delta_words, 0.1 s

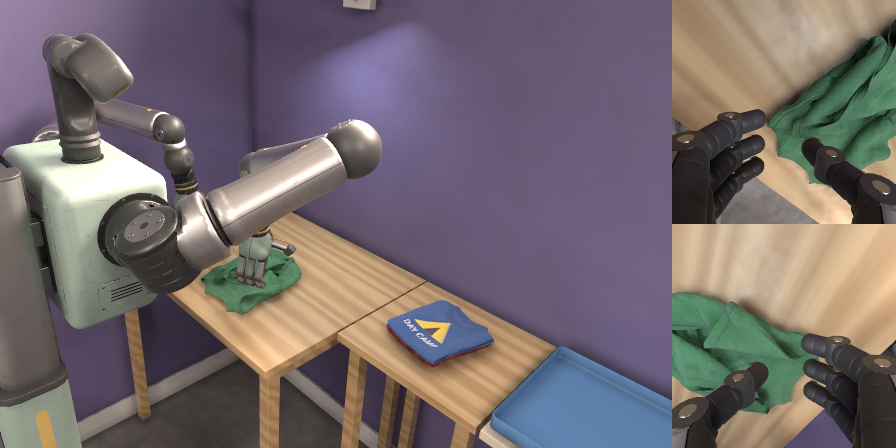R -154 670 1097, -3 97 26, -27 24 -93, 29, tips 0 -22 144, 23 23 146, 0 24 146, -23 23 146. L -331 672 1262, 21 98 -3, 98 -21 5, 30, tips 0 24 145, 23 -23 147, 0 -24 147, -23 -24 147. Base. Camera 788, 3 43 90, 100 -6 0

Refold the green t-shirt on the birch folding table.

R left 8 down 8 near 1 tipnear 2 cw 6 tipright 1 open 1t500498501i500500501m500500500r500499500 L right 2 down 7 near 7 ccw 9 tipleft 1 open 1t500501500i500501500m500500500r500500500 B500500500
